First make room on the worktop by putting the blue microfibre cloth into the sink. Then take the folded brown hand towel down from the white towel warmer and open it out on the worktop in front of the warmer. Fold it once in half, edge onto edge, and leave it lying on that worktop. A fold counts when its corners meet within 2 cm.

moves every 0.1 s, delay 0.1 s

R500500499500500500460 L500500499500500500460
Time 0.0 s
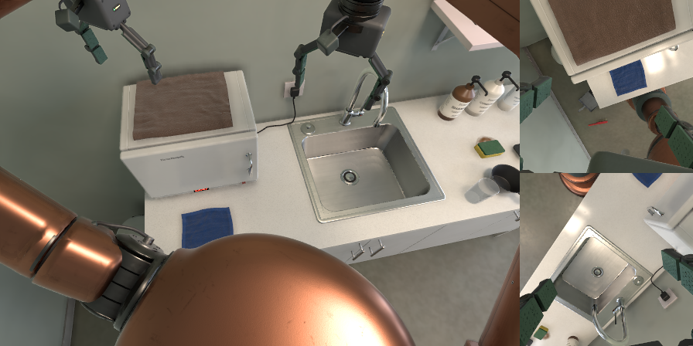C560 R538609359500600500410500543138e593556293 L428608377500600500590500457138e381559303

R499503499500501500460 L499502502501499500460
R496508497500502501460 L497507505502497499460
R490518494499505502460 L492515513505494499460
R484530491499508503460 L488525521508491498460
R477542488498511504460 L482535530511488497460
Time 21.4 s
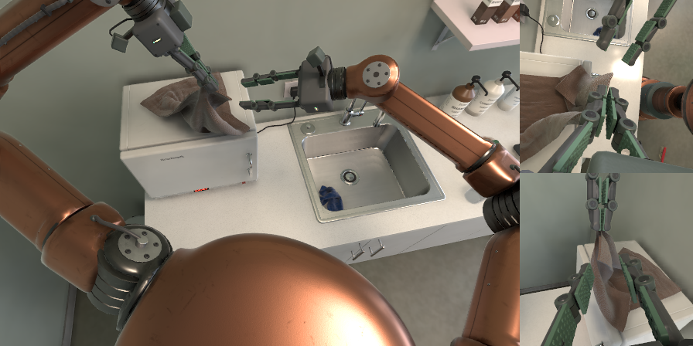C560 R494618369409534522506458591040e617615297 L473610369542591503506500400002e377585322

R478509505
R484506503
R489504502
R494503501
R497501500
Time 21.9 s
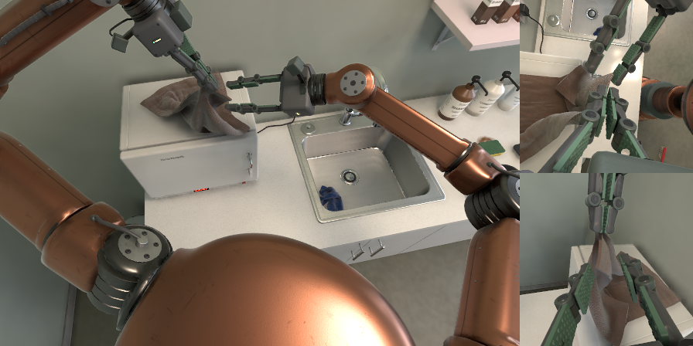C560 R485622371409533523506453588040e612617300 L473610369542591502506500400002e377585322

hold
hold
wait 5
R501499499500500500460
hold
hold
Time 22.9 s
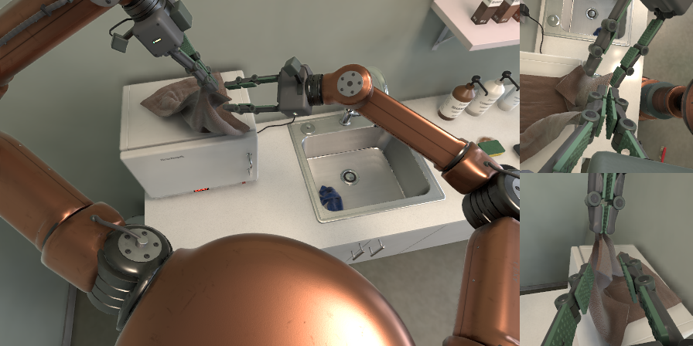C560 R485622371409533524506454588035e611617300 L473610369542591502506500400002e377585322

hold
R500500499
hold
hold
hold
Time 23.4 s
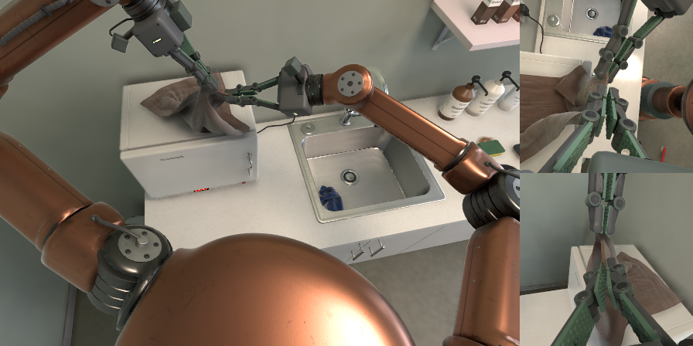C560 R485622371409533524506454588003e611617300 L473610369542591502506500400002e377585322

hold
hold
hold
hold
hold
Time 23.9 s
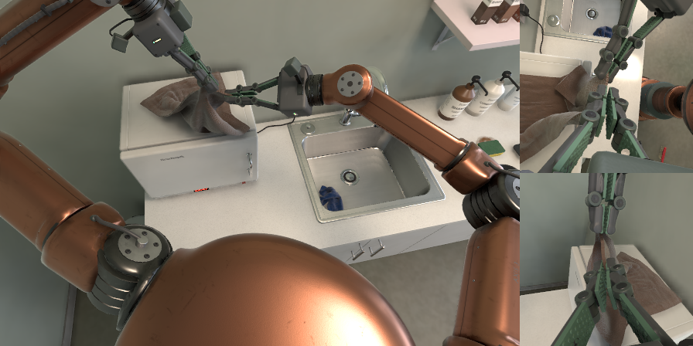C560 R485622371409533523506454588002e611617300 L473610369542591502506500400002e377585322

hold
L500500499500500500536
hold
hold
hold
hold
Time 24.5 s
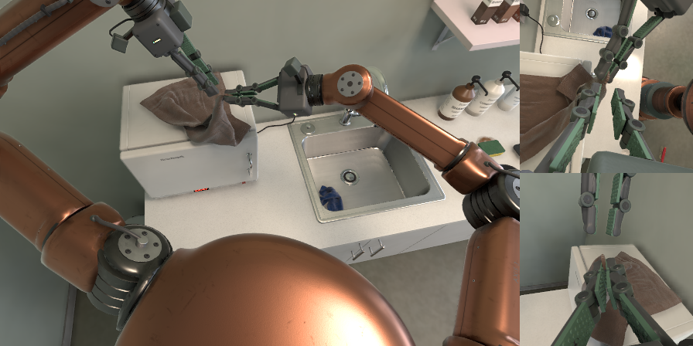C560 R485622371409533523506454588002e611617300 L473610369542591502506500400023e376585322

hold
hold
hold
L500499500
L498498500
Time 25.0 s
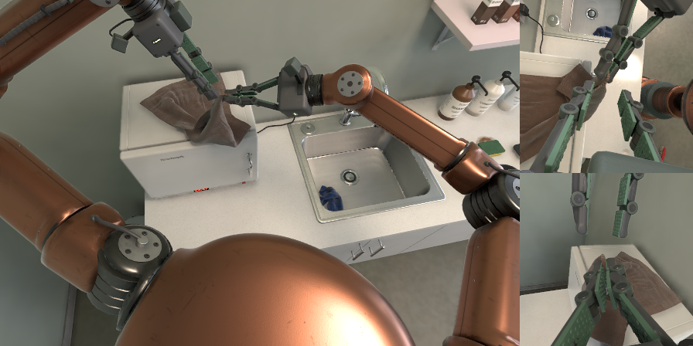C560 R485622371409533523506454588002e611617300 L473610369542591502506500400038e376585322

L494495500500499500500
L487491499
L478489500498495500500
R500499499 L469489503497491501500
L464494508494483501500
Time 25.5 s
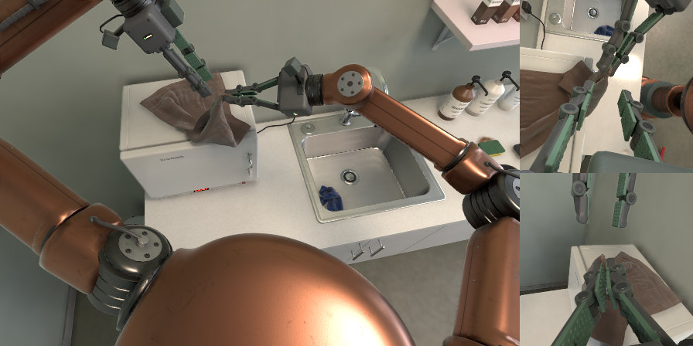C560 R485622371409533523506454588002e611617300 L469607369542591503508499400038e375583318

L462501513492476502500
R500500500 L462509516490470502500
R499501501 L463515519489467503500
R496503503 L464519520488464503500
R492505506 L465520521488463503500
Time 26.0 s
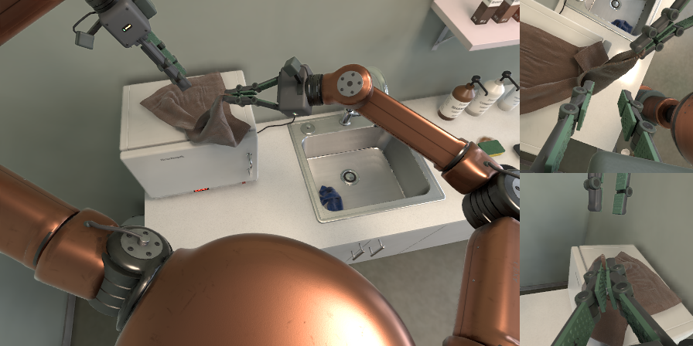C560 R485622371409533523506454588002e611618301 L453610375538592506545487412038e373572305

R489507509 L464521521488463503500
R486508511e487500507 L464521521488463503500
R486508511e486499508 L464521521488463503500
R489506509e489499506 L465521521488463503500
R493504506e492501504 L464521521488463503500
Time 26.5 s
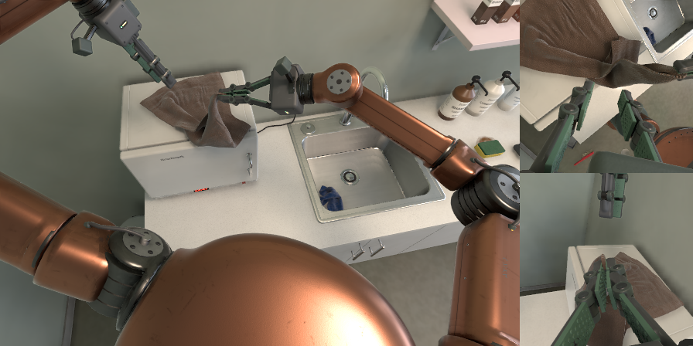C560 R480625375408533523506454588002e606618303 L439618384532595508581477446038e373570303

Re496501502 L465521520487463503500
R499501502 L465522520487463503500
L466522521488463503500
L467525522488463504500
L469529522488463504500
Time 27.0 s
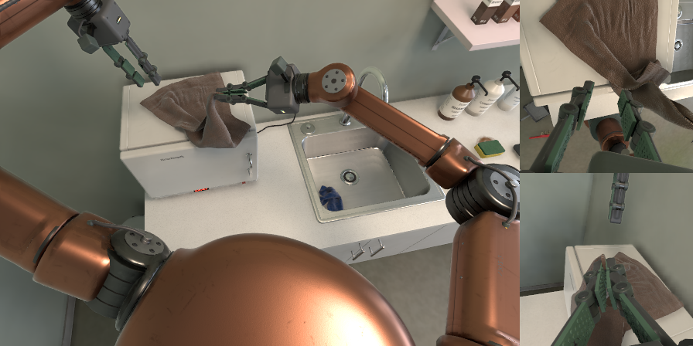C560 R479626376409533523506454588002e605618304 L427626391526596505596475490038e373572306

L473535523488463504500
L477541524488463503500
L480546525488463503500
L483550527488463503500
L485550526488465503500
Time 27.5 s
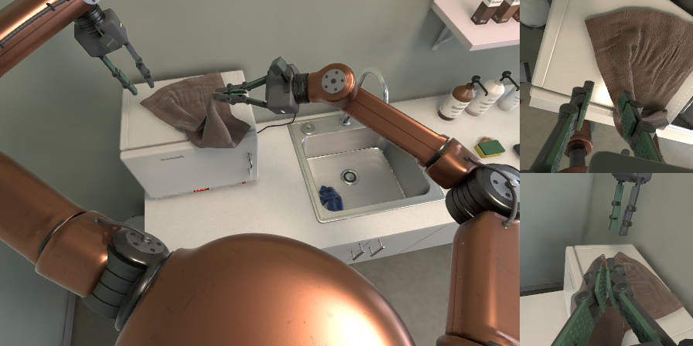C560 R479626376409533524506454588002e605618304 L417642401520598500588482545038e373587317

L487547524489467503500
L489538520491473503500
L492529514494479502500
L495518509497486502500
hold
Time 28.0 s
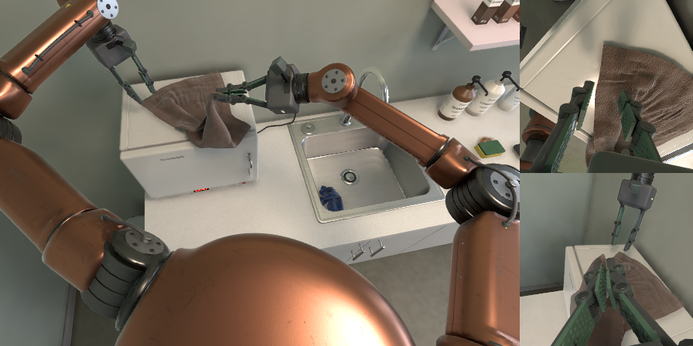C560 R479626376409533523506454588002e605618304 L413656408519598495568491573038e376599325

hold
hold
L501500500500500500500
hold
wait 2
L498504500
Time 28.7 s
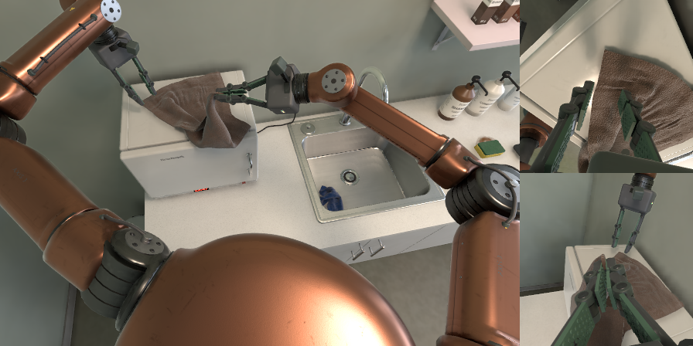C560 R479626376409533523506454588002e605618304 L412657409518598495565492576038e376601327

L496509501500499500500e500498500
L494517503500498500500
L492522504500497500500
L492525504
L493525504500498500500
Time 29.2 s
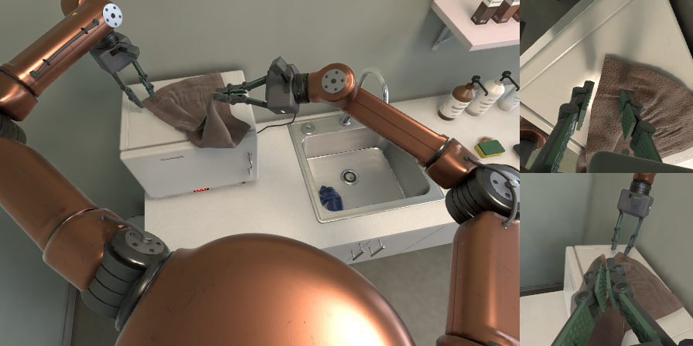C560 R479626376409533523506454588002e605618304 L410663410518598495563492577038e376602327

L495519502
L498512501
hold
hold
hold
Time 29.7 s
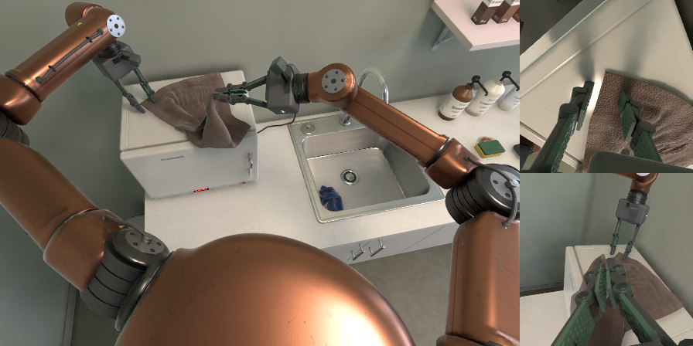C560 R479626376409533523506454588002e605618304 L409668411518598495562492578038e376603327

hold
L500501500500500500462
L500500500
hold
hold
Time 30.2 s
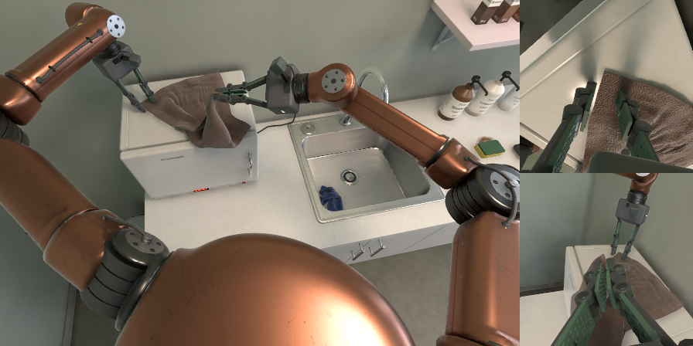C560 R479626376409533523506454588002e605618304 L409669411518598495562492578028e376603327

hold
hold
hold
hold
hold
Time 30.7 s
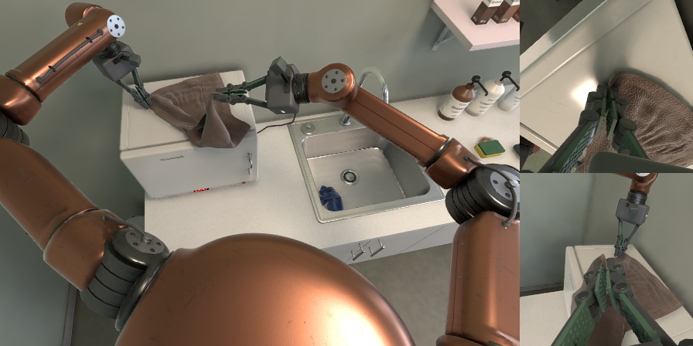C560 R479626376409533523506454588002e605618304 L409669411518598495562492578003e376603327

hold
hold
hold
L501494498
R502499499 L501487496
R505499496499500499500 L502475491499498500500
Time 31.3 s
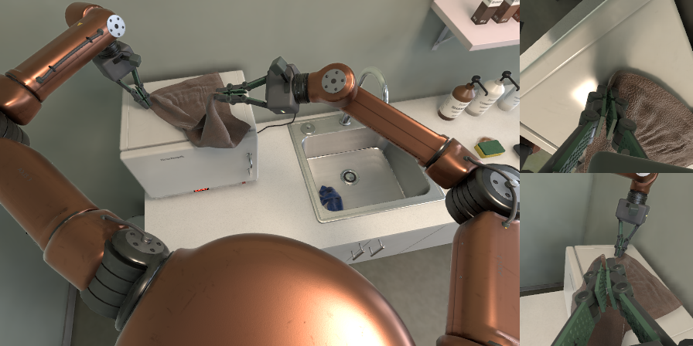C560 R479626376409533523506454588002e605618304 L409668411518598495562492578002e376603327

R510498493498500498500 L504465484497496500500
R518497489496500496500 L507456473495492500500
R526496485495500494500 L509451463493488500500
R533495481493500493500 L511449454490485500500
R538494477491499492500 L512450447488483500500
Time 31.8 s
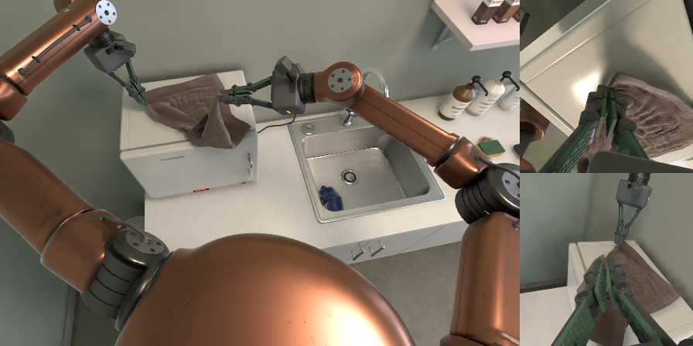C560 R483625374410537523505456590002e608615302 L410656405519598493557495582002e374595323

R541494476490499491500 L513452443487481499500
R543494475490499491500 L513453442487480499500
R543494475490499490500 L513454441487480499500
R543495475490500491500 L514455440486480499500
R543497475490499491500 L514460438486480499500
